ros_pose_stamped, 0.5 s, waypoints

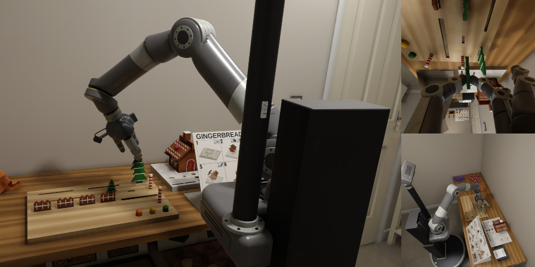R 583 266 162, 15 -48 -86, 99 15 8, 2, tips 0 -14 175, 30 101 174, 0 11 177, -30 95 177. Base. Camera -630 497 594, 90 -36 -26, -35 -93 7
pose: {position: {x: 0.5827, y: 0.2658, z: 0.1622}, orientation: {x: 0.638, y: 0.724, z: -0.138, w: 0.222}}
gripper: {position: 0.0018}
thumb: {thumb_x: 0.0000, thumb_y: -0.0141, thumb_z: 0.1753}
index: {index_x: 0.0303, index_y: 0.1007, index_z: 0.1743}
middle: {middle_x: 0.0000, middle_y: 0.0111, middle_z: 0.1775}
ring: {ring_x: -0.0303, ring_y: 0.0947, ring_z: 0.1766}
base: {forward: 0.0000, left: 0.0000, turn_left: 0.000}

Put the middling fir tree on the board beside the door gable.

pose: {position: {x: 0.6357, y: 0.1500, z: 0.1693}, orientation: {x: 0.631, y: 0.730, z: -0.133, w: 0.227}}
gripper: {position: 0.0000}
thumb: {thumb_x: 0.0000, thumb_y: -0.0070, thumb_z: 0.1726}
index: {index_x: 0.0303, index_y: 0.1006, index_z: 0.1743}
middle: {middle_x: 0.0000, middle_y: 0.0006, middle_z: 0.1727}
ring: {ring_x: -0.0303, ring_y: 0.0945, ring_z: 0.1767}
